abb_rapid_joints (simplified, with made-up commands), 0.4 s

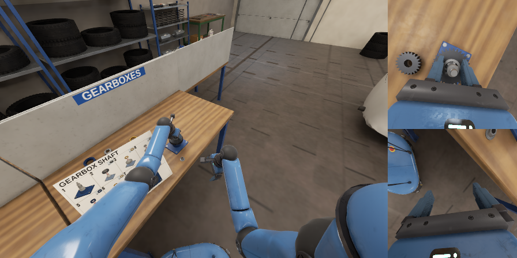R joints 1 4 112 15 -103 88, 490 -164 68, 20 26 -95, 97 8 23, 94. L joints -16 47 45 7 -66 164, 757 3 89, 40 -22 -89, -50 -87 0, 41. Torso joints 691. Base. Camera 112 -13 799, 69 -11 -71, -16 -99 0
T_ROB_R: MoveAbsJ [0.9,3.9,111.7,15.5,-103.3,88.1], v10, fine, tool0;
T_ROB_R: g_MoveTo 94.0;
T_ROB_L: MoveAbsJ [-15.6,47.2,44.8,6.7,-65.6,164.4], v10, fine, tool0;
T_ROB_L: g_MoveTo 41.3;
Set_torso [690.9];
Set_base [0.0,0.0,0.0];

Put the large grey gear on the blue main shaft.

T_ROB_R: MoveAbsJ [0.9,3.8,111.8,15.5,-103.3,88.1], v10, fine, tool0;
T_ROB_L: MoveAbsJ [-15.6,47.2,44.0,6.8,-64.9,164.3], v10, fine, tool0;
T_ROB_L: g_MoveTo 1.1;
Set_base [-0.1,0.1,0.0];
